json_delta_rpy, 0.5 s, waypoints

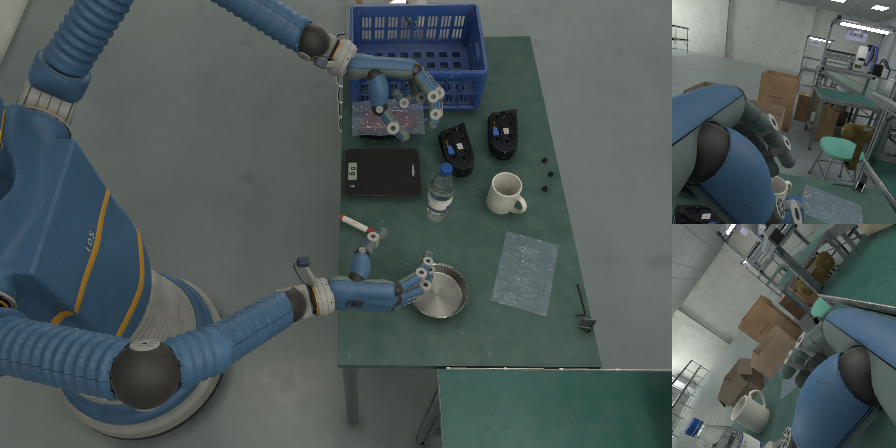R 899 -1 891, 51 84 -16, 85 -53 -6, 99, tips 26 13 198, 37 137 200, 7 138 200, -22 139 194. L 930 236 1063, 42 -61 -67, -91 -33 -26, 46, tips 27 -38 197, 41 -109 199, 11 -110 199, -18 -65 105. Camera 797 -664 2124, -4 51 -86, 100 2 -4

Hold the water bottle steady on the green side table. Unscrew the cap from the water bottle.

{"right": {"position": {"x": 84.7, "y": 136.4, "z": -22.8}, "rotation": {"roll": -3.6, "pitch": -2.1, "yaw": 0.0}, "thumb": {"thumb_x": 0.2, "thumb_y": -0.4, "thumb_z": 0.0}, "index": {"index_x": 0.0, "index_y": 0.2, "index_z": 0.0}, "middle": {"middle_x": 0.0, "middle_y": 0.5, "middle_z": 0.0}, "ring": {"ring_x": -0.1, "ring_y": -0.8, "ring_z": 0.0}}, "left": {"position": {"x": 87.8, "y": -22.8, "z": -51.1}, "rotation": {"roll": 17.7, "pitch": 16.2, "yaw": 5.7}, "grip": 0.32, "thumb": {"thumb_x": -0.7, "thumb_y": 1.4, "thumb_z": 0.5}, "index": {"index_x": 0.0, "index_y": -2.9, "index_z": -0.3}, "middle": {"middle_x": 0.0, "middle_y": -2.8, "middle_z": 0.3}, "ring": {"ring_x": 0.0, "ring_y": 1.0, "ring_z": 1.0}}}
